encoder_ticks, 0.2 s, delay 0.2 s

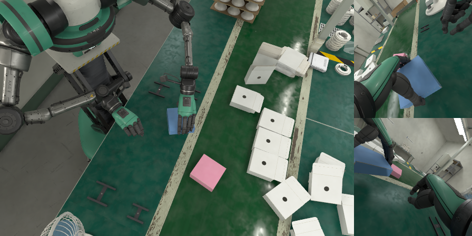R joints 41 50 -81 126 -24 -74 90, 451 -101 114, 50 1 -87, 87 1 50, 0, tips 15 36 124, 16 57 125, 7 43 75, -10 40 66, -21 39 60. L joints 54 41 -64 95 63 -50 2, 524 70 101, -2 -8 -100, -70 71 -4, 96, tips 15 16 120, 21 -112 121, 4 -109 123, -13 -107 122, -28 -107 100. Torso joints 292. Base. Camera 836 -376 1039, -30 41 -86, 74 67 6
2517,2618,1131,3486,1779,1205,3072,0,15,36,124,16,57,125,7,43,75,-10,40,66,-21,39,60,2661,2518,1320,3131,2770,1482,2066,96,15,16,120,21,-112,121,4,-109,123,-13,-107,122,-28,-107,100,292,0,0,2048

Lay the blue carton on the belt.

2518,2618,1131,3485,1779,1206,3072,0,15,37,124,16,57,125,7,43,75,-10,40,67,-21,39,60,2661,2518,1320,3130,2771,1482,2065,96,14,12,121,21,-105,124,4,-107,124,-12,-102,123,-28,-107,100,292,-1,0,2048
